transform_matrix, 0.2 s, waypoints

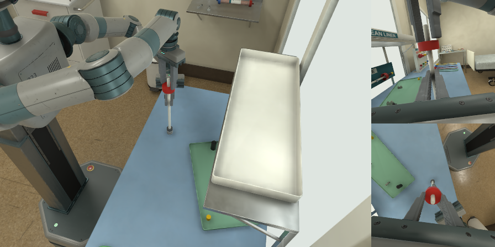R 495 208 1152, -2 1 -100, -90 43 2, 44. L 495 205 1048, 28 -96 0, -96 -28 1, 11. Base. Camera 770 -570 1845, -16 64 -75, 96 27 2
right matrix: -0.430 -0.903 -0.015 0.495 -0.903 0.430 0.007 0.208 0.000 0.017 -1.000 1.152; gripper: 0.044
left matrix: 0.009 -0.961 0.275 0.495 0.002 -0.275 -0.961 0.205 1.000 0.009 -0.001 1.048; gripper: 0.011
base: 0.000 0.000 0.000

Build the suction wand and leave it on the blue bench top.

right matrix: 0.183 -0.983 -0.009 0.495 -0.983 -0.183 0.005 0.207 -0.007 0.008 -1.000 1.155
left matrix: 0.009 -0.961 0.275 0.495 0.001 -0.275 -0.961 0.205 1.000 0.009 -0.002 1.048; gripper: 0.000
